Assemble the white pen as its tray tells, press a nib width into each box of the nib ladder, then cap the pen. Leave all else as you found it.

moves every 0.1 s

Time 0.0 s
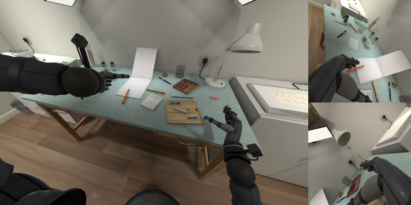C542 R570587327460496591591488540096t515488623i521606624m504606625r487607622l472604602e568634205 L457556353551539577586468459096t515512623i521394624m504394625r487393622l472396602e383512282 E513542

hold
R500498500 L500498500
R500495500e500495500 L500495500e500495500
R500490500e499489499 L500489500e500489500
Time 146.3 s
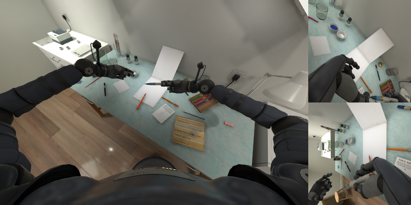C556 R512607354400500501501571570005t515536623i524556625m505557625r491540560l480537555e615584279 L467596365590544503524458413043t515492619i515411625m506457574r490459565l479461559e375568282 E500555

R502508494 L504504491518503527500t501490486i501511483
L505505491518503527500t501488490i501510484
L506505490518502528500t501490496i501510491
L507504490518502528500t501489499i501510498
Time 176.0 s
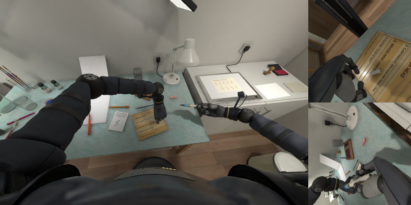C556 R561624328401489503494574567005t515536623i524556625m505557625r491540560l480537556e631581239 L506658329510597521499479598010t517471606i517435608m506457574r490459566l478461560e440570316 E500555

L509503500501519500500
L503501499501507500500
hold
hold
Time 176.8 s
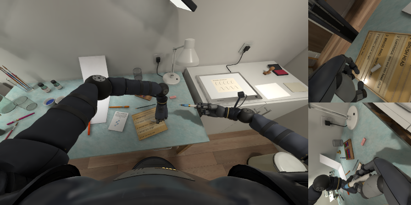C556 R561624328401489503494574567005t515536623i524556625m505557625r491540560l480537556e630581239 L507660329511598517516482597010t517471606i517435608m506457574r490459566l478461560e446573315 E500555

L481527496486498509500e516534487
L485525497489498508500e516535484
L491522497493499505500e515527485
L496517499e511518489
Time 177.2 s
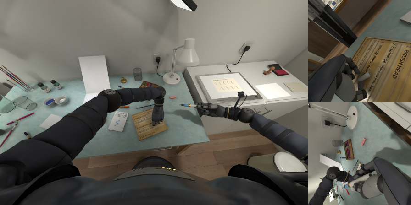C556 R561624328401489503494574567005t515536623i524556625m505557625r491540560l480537556e631580238 L500670327500600501514499599011t517472606i517435608m506457574r490459566l478461560e453586309 E500555

L499509500
L500503500
Li500499500
hold
Lt500496500i500504500
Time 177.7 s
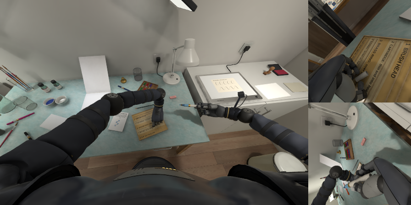C556 R561624328401489503494574567005t515536623i524556625m505557625r491540560l480537556e631581239 L500673327500600500514500599011t517472606i518434608m506457574r490459566l478461560e454588308 E500555

Lt500495500
Li500505500
Li500505500
Lt500499500i500505500
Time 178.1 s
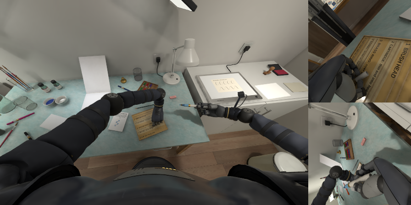C556 R561624328401489503494574567005t515536623i524556625m505557625r491540560l480537556e631581239 L500673327500600500514500599004t517467606i518439608m506457574r490459566l478461560e454588308 E500555

Lt500499500i500505500
Lt500502500i500501500
Lt501499499i501502498m500500499r500500499l501500499
Lt501496498i501504497m500500497r500500497l501500497
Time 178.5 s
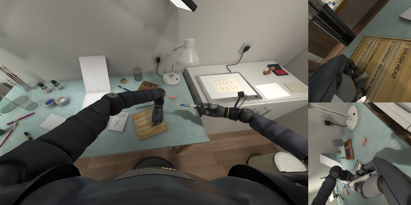C556 R561624328401489503494574567005t515536623i524556625m505557625r491540560l480537556e631581239 L500673327500600500514500599003t517468606i518442608m506457574r490459566l478461559e454588308 E500555

Lt501494497i501505497
Lm500500497r500500497l501500497
Lt500495498i501507497m500500497r500500497l501499497
Lt500496499m500500497
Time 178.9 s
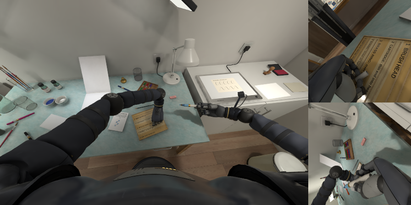C556 R561624328401489503494574567005t515536623i524556625m505557625r491540560l480537556e631581239 L500673327500600500514500599001t518465605i518442608m506457570r490460562l479461556e454588308 E500555

Lm500500497r500499497l500500498
Lm500500497r500499497l500500498
hold
Lm500500497r500499497l500499498
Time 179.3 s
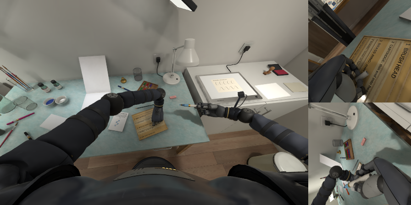C556 R561624328401489503494574567005t515536623i524556625m505557625r491540560l480537556e631581239 L500673327500600500514500599001t518465605i518443608m507456566r490459558l479460553e454588308 E500555

hold
hold
L500496500m500499498r500499499l500499499
L500490500e493499501
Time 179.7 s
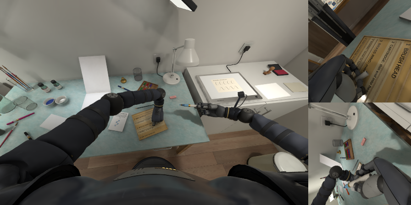C556 R561624328401489503494574567005t515536623i524556625m505557625r491540560l480537556e631581239 L500673327500600500514500599001t518465605i518443608m507456564r490458556l478459551e454588308 E500555

L500481500e487500502
R497500501 L498475500500497500500e482497504
R482499506501500500500 L494473502500486499500e471495506
R467498512502500500500 L490475504499474499500e460498502
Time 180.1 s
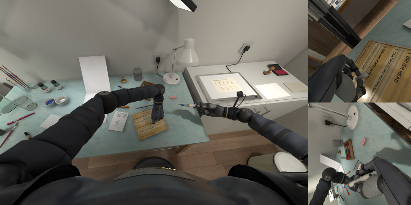C556 R558624329401489503494574567005t515536623i524556625m505557625r491540560l480537556e629582240 L499663327500600500506500600001t518465605i518443608m507455563r490457556l478458551e445587310 E500555

R459498516502500500500 L487480505499468499500
R458498517502500500500 L487484506499466498500
R459498516 L488486506499465498500
R460498515501501500500 L488487505499466499500
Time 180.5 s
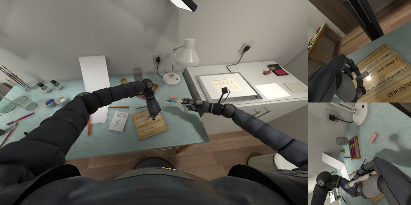C556 R541623336401489502493572569005t515536623i524556625m505557625r491540560l480537556e625590248 L494655329502600500457501591001t518465605i518443608m507455563r490457556l478458551e426588308 E500555

R460498515502501500500 L488487504499466499500e458499488
R462499514 L488487505499466498500e458497486
R477499509501500499500 L487486505499466498500t500496499i502507495e459497484
R492499503 L487487505499465498500e461496482
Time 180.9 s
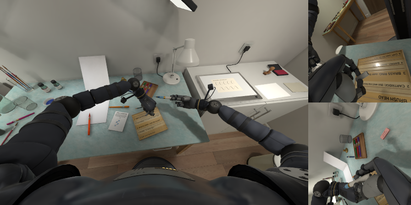C556 R526623342401489502493571571005t515536623i524556625m505557625r491540560l480537556e620595258 L489650332504600500419503558001t518465605i519443608m507455563r490457556l478458551e409587302 E500555

L488486505499465498500
L489486504500466498500
L490486505501466498500
L490486505503466497500
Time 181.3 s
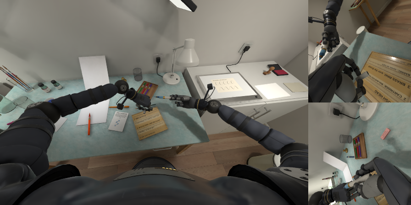C556 R526623342401489502494570571005t515536623i524556625m505557625r491540560l480537556e619594259 L484644334506600503401506511001t518465605i519443608m507455563r490457556l478458551e394584294 E500555

L491485505504466495500
L493484504506467494500
L495483504508467494500
L497483504509468493500
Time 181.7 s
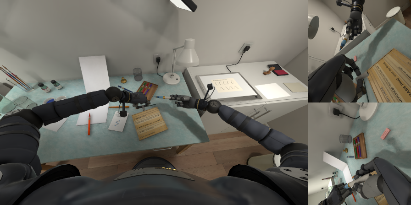C556 R526623342401489502494570571005t515536623i524556625m505557625r491540560l480537556e620594258 L481638336509599514406513469001t518465605i519443608m507455563r490457556l478458551e384584285 E500555

L498482506511468492500
L499482506513469492500
L500482506515469492500
L501482507516469493500
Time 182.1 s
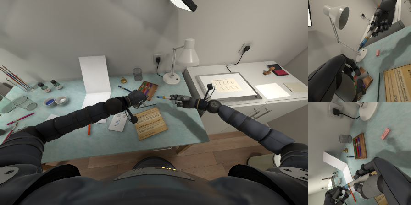C556 R526623342401489502494570571005t515536623i524556625m505557625r491540560l480537556e620594258 L481629340509592538436534432001t518465605i519443608m507455563r490457556l478458551e386598273 E500555

L502483507516468493500
L502483506515469493500
L505484506515469493500e549539489
L509486506514472494500
